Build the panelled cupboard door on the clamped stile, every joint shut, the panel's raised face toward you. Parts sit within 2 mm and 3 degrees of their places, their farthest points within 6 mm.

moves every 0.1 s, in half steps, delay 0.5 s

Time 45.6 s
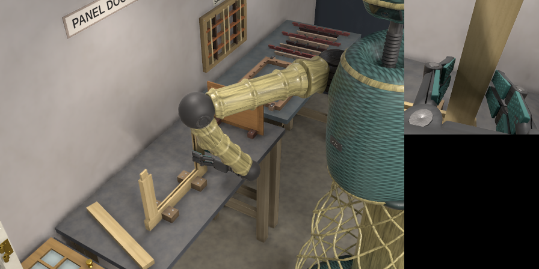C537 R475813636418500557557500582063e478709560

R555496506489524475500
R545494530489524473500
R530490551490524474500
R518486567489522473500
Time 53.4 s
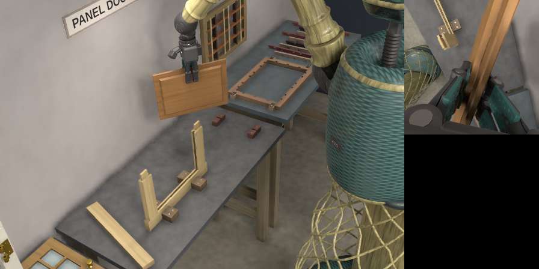C537 R470737658501600501469499595014e544594616

R469480396500470500500
R475492399499470502500e496504471
R482504402499470502500e490506474
R489514416497474500500e487508481
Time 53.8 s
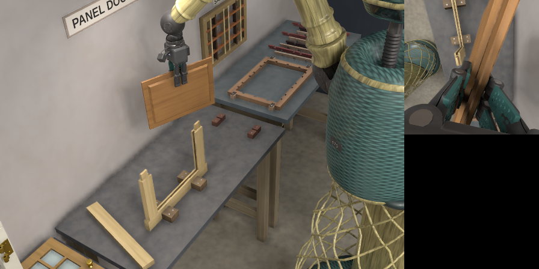C537 R460728639501600501448500585014e547592609

R495520434498480499500e486508486
R499522457500486500500
R501516477499492502500
R502508491
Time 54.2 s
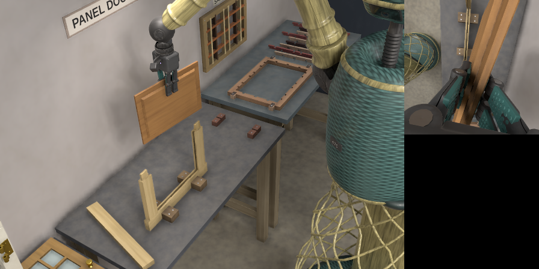C537 R452724617500600501429500571014e547593602

R501502498
hold
hold
hold
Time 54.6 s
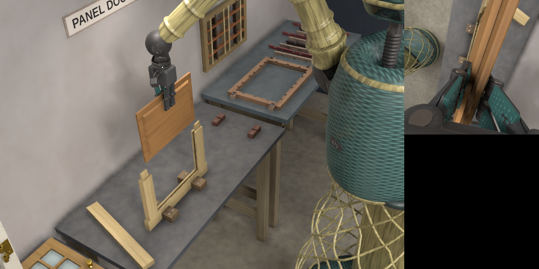C537 R451729602500600501419500558014e544594598

R503498503
R502504504
R501514506498500499500
R501524506
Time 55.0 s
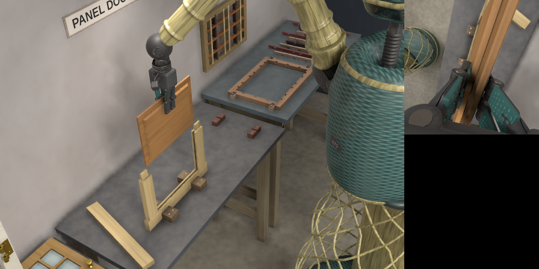C537 R451730601500600500418500557014e543595598

R499532504498500499500
R502532501
R503528500
R501522498
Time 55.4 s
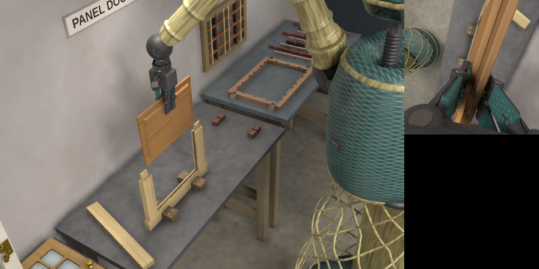C537 R451731601500600500418500557014e543595598

R501524498
R500534500
R500552500
R500566500e456528497
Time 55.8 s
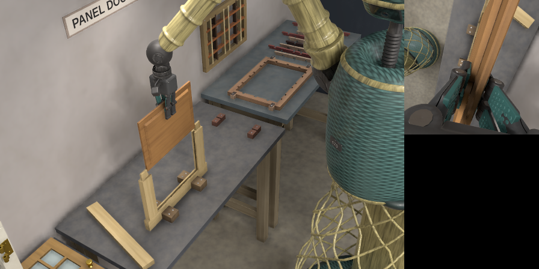C537 R451738602501600499418502557014e538597601

R500576500e449534496
R501578498e446536499
R501578498e446540499
R502578501e445542501
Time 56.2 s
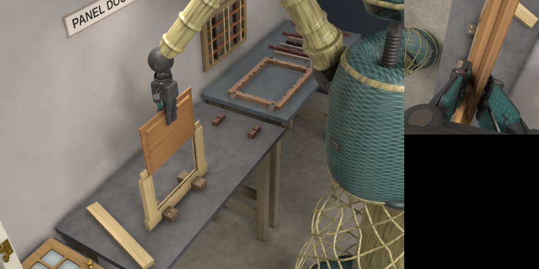C537 R451745602501600499418501557014e533600601

R502578501e445546504
R501578498e446548502
R501570498e452546502
R500556500e462538502
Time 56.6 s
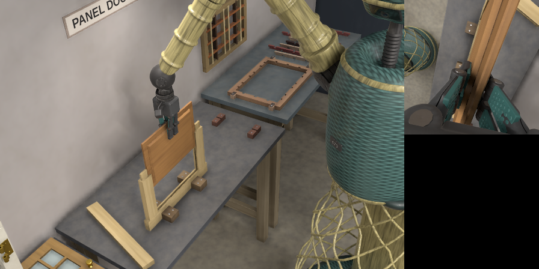C537 R451762602501600499418502557014e522607600

R502540501e470530501
R503528500e482520500
R501520498e486516501
R501516498e489514501
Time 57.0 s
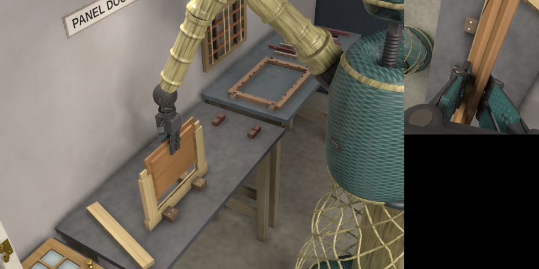C537 R451780602501600499418502557014e509617601

R501510498e492508501
R503504500e496506499
R500504500e497506497
R500504500e497506500
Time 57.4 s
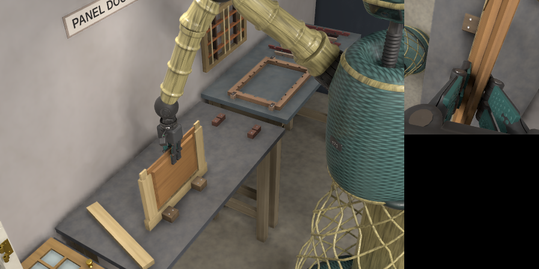C537 R451791602501600499418501557014e502624601

Re497504497
hold
R500498500
hold
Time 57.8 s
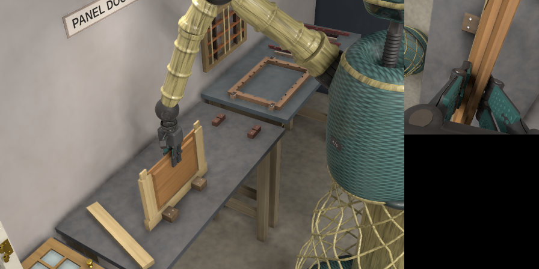C537 R451793602501600499418501557014e500626601

hold
hold
R501500498500500500540
R501502498500500500540
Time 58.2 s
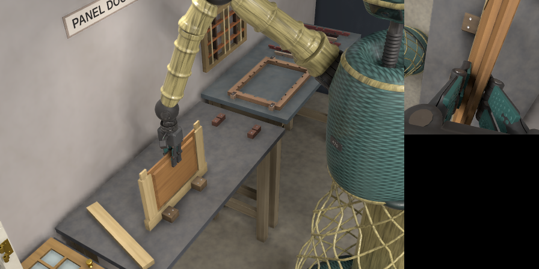C537 R451793602501600499418502557014e500626602

R501504498500500500540
R500504500500500500540
R500502500500500500518
hold
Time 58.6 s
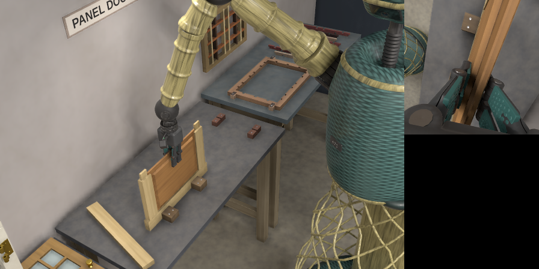C537 R451793602501600499418502557014e500626602

hold
R501494498
R500486500
R502474501
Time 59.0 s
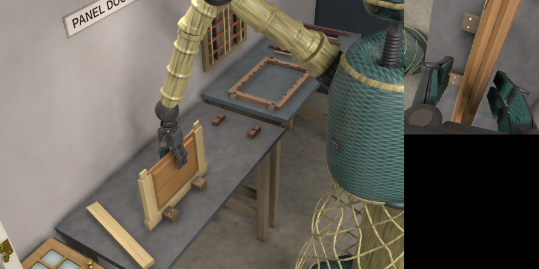C537 R451794602501600499418502557075e500626602

R502460501
R500446500500498500500
R493436499500496500500
R478436498500490500500
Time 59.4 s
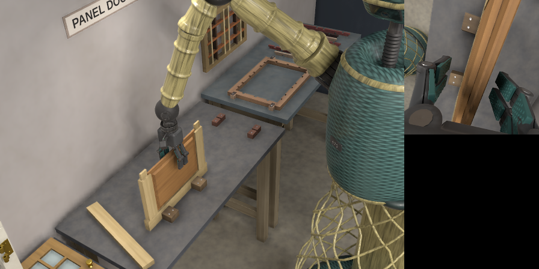C537 R451793602501600499418502557074e500626602

R461442496500484500500
R440456491500476500500
R421472486502470501500
R410492477502466501500e464534499
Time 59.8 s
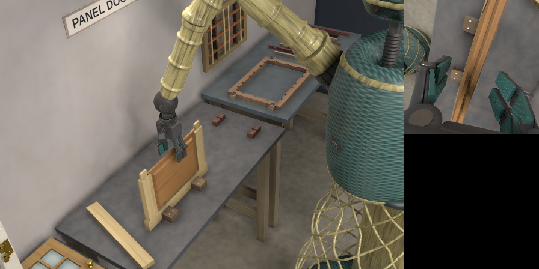C537 R450784602501600498417502556074e505620602

R406510466500464500500
R410526459500462500500
R415538453502464501500
R424550447500464503500
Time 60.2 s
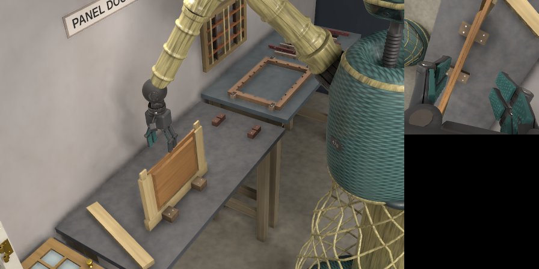C537 R440772601501600498410501543074e510616605

R434558442500462503500
R443564440500462503500
R450570438499464502500
R459576437499464502500
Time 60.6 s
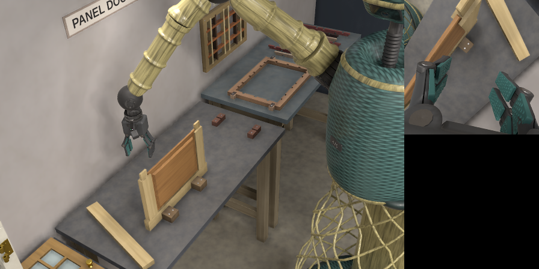C537 R419775594501600499401502517074e500626605

R466580435500464503500e461582465
R473582436500462503500e466582466
R480584434499462502500e469584469
R485586440499464502500
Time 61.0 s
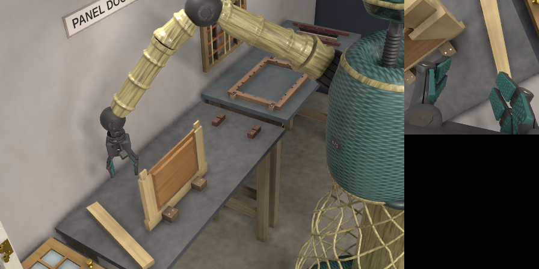C537 R405788582501600500401501488074e488643601

R489588444500466503500
R494580454499472502500
R498566465499478502500
R499544479497486503500
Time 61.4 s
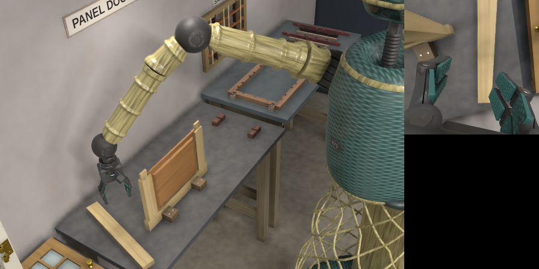C537 R397806568501600501408501461074e479661595

R502526491499494502500
R503512497499498502500
hold
hold
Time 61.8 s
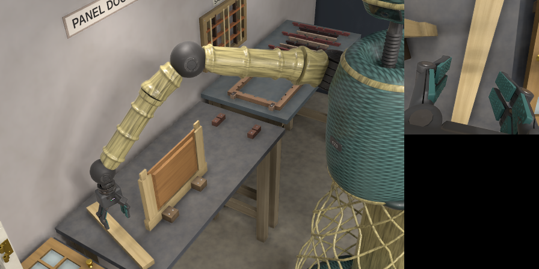C537 R394824558501600501420502440074e474679589

R501504498500500500500
R501510498
R503520500
R503526500
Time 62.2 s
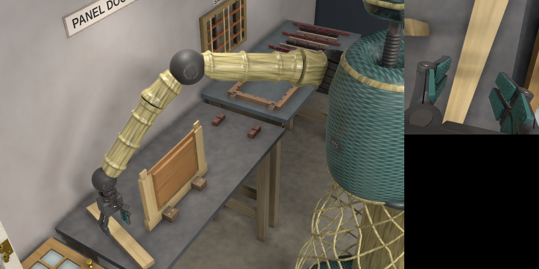C537 R394829556500600500423500436074e472686588

R504530498
R504530498
R503524500
R503514500
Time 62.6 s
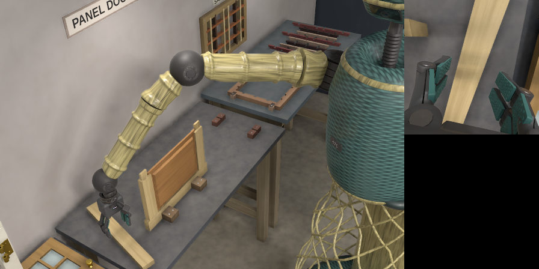C537 R394831555500600500423500436074e472687588

hold
hold
hold
R500500500500500500460
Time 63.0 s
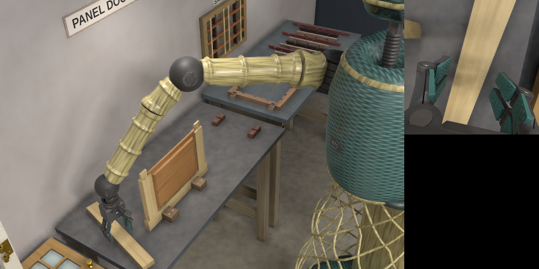C537 R395837555500600500423500436074e471692587

R500500500500500500460
R502500501500500500460
R500498500500500500460
R500498500500500500490
R501498498500500500490
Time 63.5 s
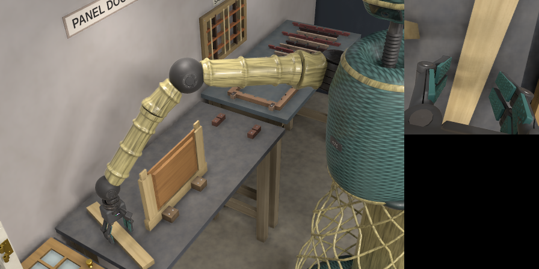C537 R395839555500600500423500436074e471693587

R500494500500500500490
R500488500
R499472504500504500500
R497452510500510500500
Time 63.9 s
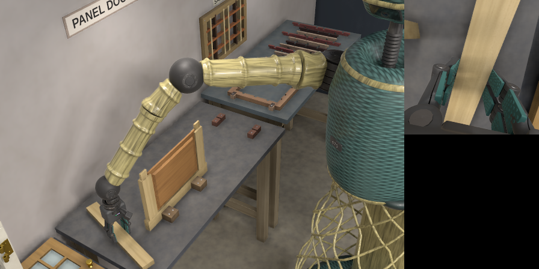C537 R395839555500600500423500436049e471693587

R496432517499518502500
R494418523499524504500
R491414529498526506500
R493420530495526512500
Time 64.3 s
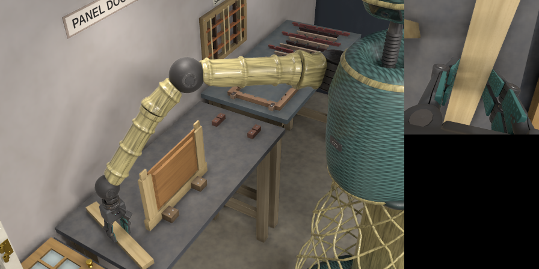C537 R395838555500600500423500436049e471692587

R494430529492522519500
R497438529490518525500
R500446526487516528500
R501448524487514531500
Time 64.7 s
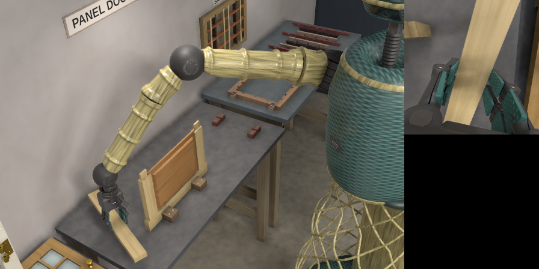C537 R394825559498600499415498447049e473680590

R502448523486512533500
R505446522484510531500
R510442526484510531500
R513440529483510533500
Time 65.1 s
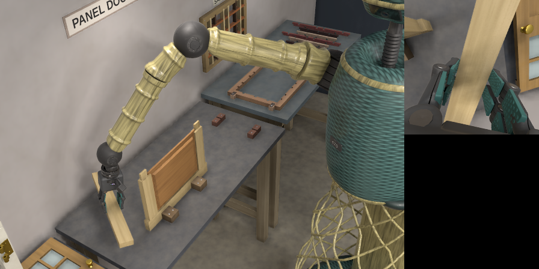C537 R393811565487599495409486461049e478663595

R516438531485510534500
R522436534486508533500e528454539
R529432534486508533500
R536430541486510533500
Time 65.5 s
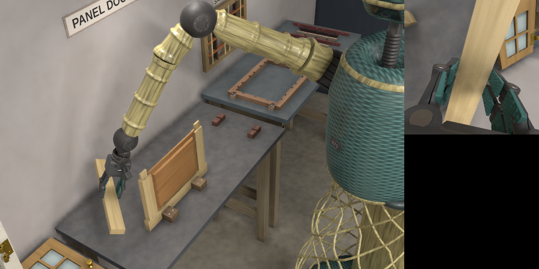C537 R393798571460591486413458475049e484649600

R548430542490514531500
R558432540493518530500
R566438536497522529500e540458468
R573446534501524527500e537464453
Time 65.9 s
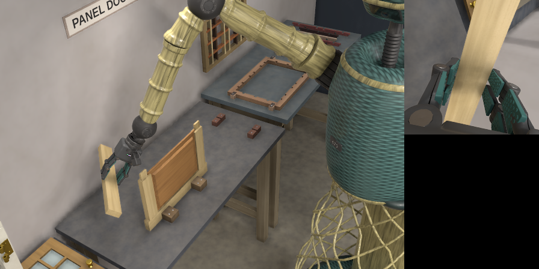C537 R396785578437575480425435488049e491637607

R574458530502528525500e528476435
R572470526502530523500
R567480519503530521500
R565486515506532521500
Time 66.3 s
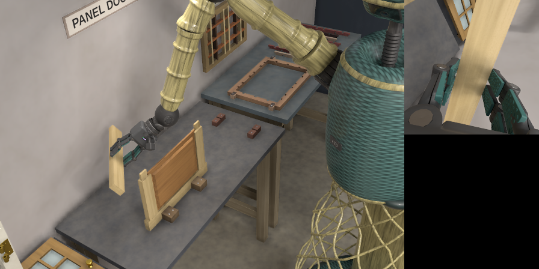C537 R407769587419556482443418501049e500626610

R564494514507532519500e499522416
R562502510509530520500e493532421
R558508509512530520500e488542417
R556512505514530517500e488550414
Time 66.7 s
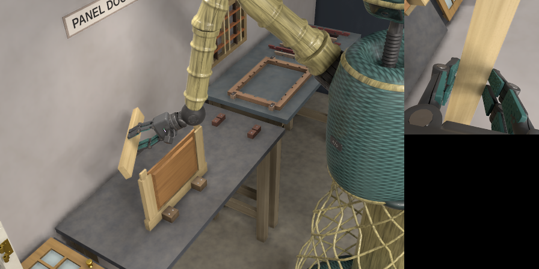C537 R423760594408540500460409511049e506620598

R553518502516530516500e483558421
R548526501516528516500
R540532502513524516500
R530532501510520513500
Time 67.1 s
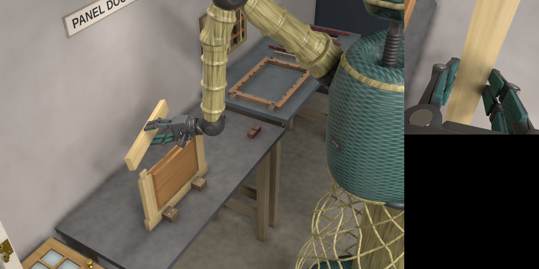C537 R437757598406525524478403513049e507623581

R520528498506514508500
R510522498505508504500
R504514498
hold
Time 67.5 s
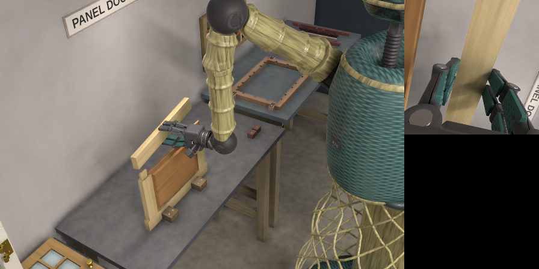C537 R449760600412509546492400505049e504635565

hold
hold
hold
R501502496
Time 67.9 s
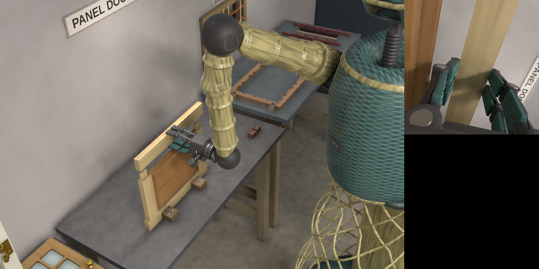C537 R454766600417500556500400500049e499646557

R498504493500502500500
R496506492
R495506493
R495504493
R498504493
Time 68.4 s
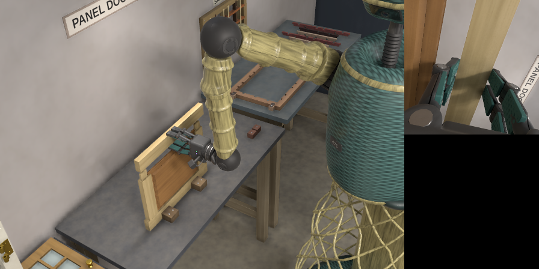C537 R454767600417500556500400500049e499647557

R499506494
R500508497
R500508500
R502508501
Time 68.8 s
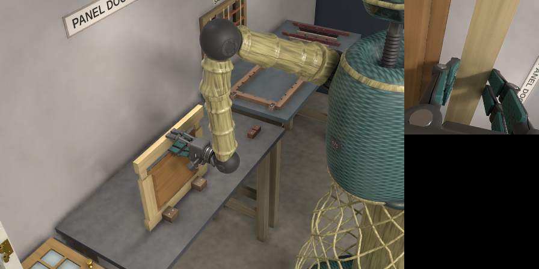C537 R453768599418500557500400500049e499648556

R502508501
R500508500
R501512498498500499500
R500514500
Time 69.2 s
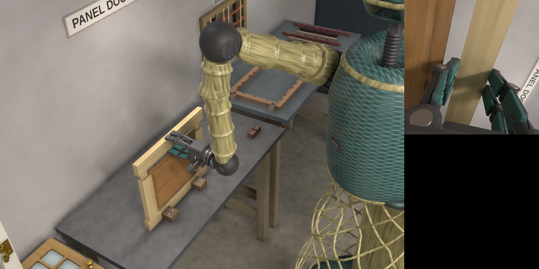C537 R453770598418500557500400500049e498649555

R498516499
R499518502
R498522499497500495500
R502522501
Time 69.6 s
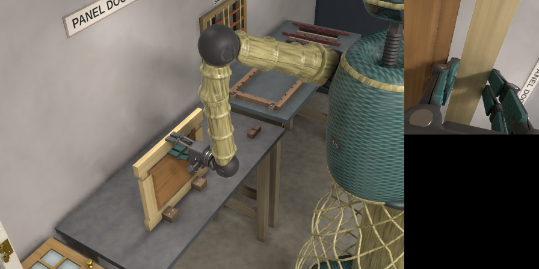C537 R453771598418499557500400500049e497652555

R502526504e487510515
R497524500
R497526495
R496530492
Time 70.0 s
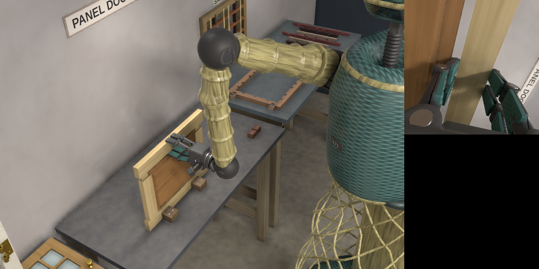C537 R452773598418498557501400499049e496654554

R500526500
R505526507
R505528509489500494500
R497502503500500500500 B500500500
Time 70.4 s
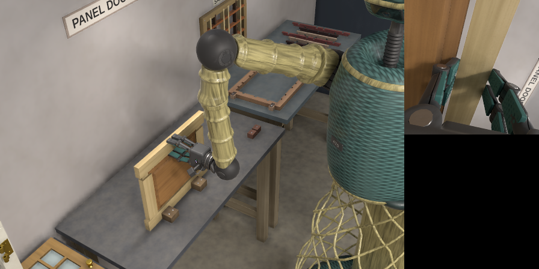C537 R453774599418498558502400500049e495656555

hold
hold
hold
hold
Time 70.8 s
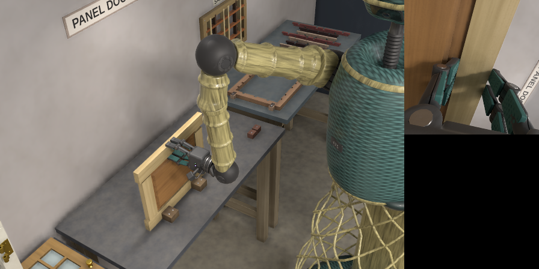C537 R452776596418498557501400497049e495658553

hold
R497504497500500497500
R495510496498500493500
R497516497494500492500
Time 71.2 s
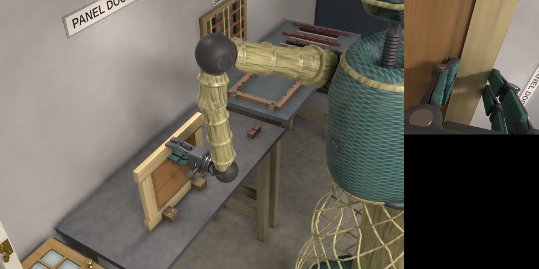C537 R452777597418499557500400498049e495657553

R497522497494498492500
R495524496494498492500
R494528495
R495532493495498491500
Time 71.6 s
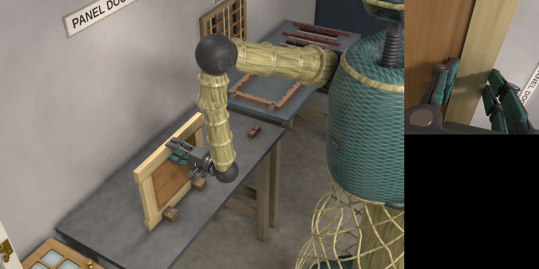C537 R452777597418499557500400498049e495657553

R494532492
R494530495
hold
hold
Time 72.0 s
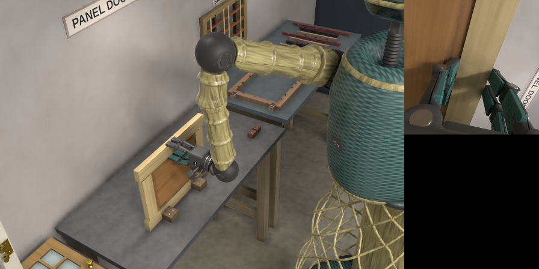C537 R452777598418500558500400501049e494657555

R497530497
R498530499
R497524497496498492500
R495516496498498493500
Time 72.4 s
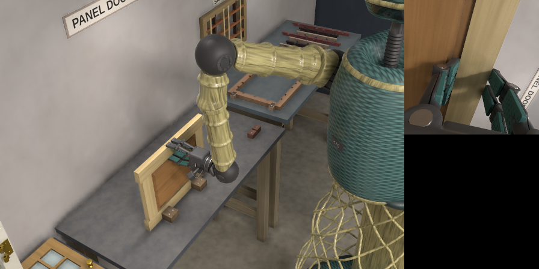C537 R452778598418500557500400500049e493659554

R494510495502498494500
R494502495504498495500
Re499500502
hold
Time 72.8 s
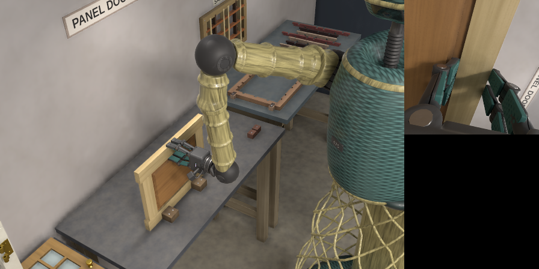C537 R453778598418500557500400500049e493659554

hold
R497504495
hold
R500510497500500497500
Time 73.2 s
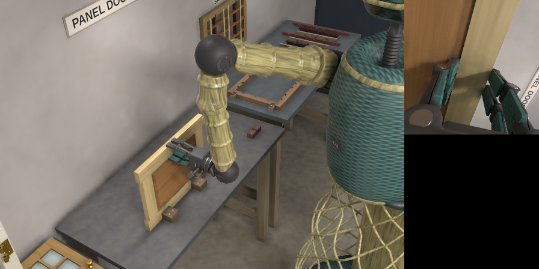C537 R452778598418500557500400500049e494658553

R502518501494500498500
R500522500490500497500
R500526500488498495500
R499532502485498496500
R497534500484498494500
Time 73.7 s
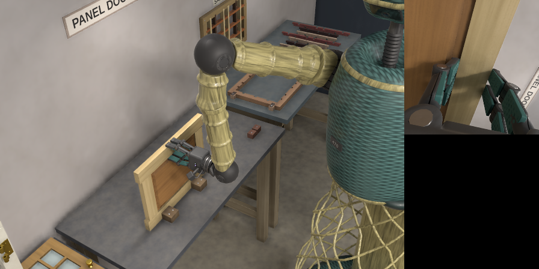C537 R452778598418500557500400499049e494658554

hold
hold
R497528500487498494500
R497520500490498497500
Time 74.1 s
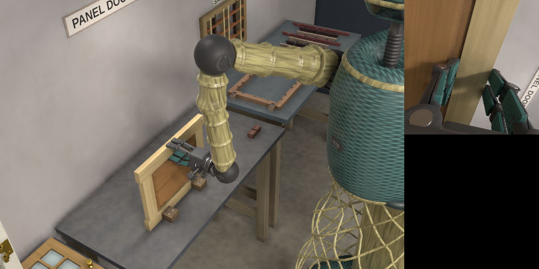C537 R453778598418500557500400500049e493659554

R498512499494500498500
R497504497497500497500
R498504499500500497500
hold
hold
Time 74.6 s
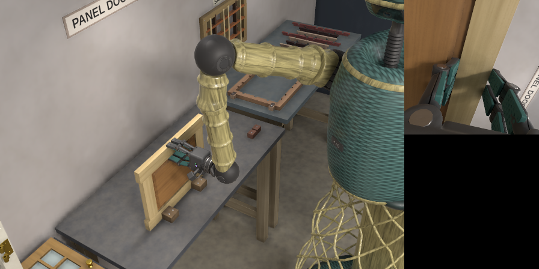C537 R453778598418500557501400500049e493659554

R498500499498498499500
R498498499
hold
hold
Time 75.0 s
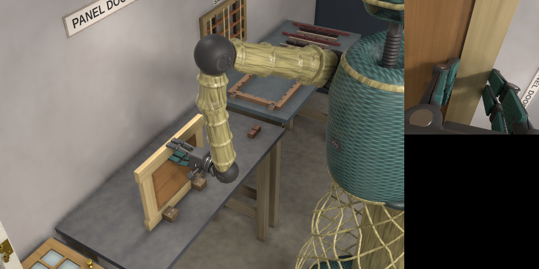C537 R452778598418500558500400500049e494658554

R500500497499500502510
R501500498499500502507
hold
hold
hold
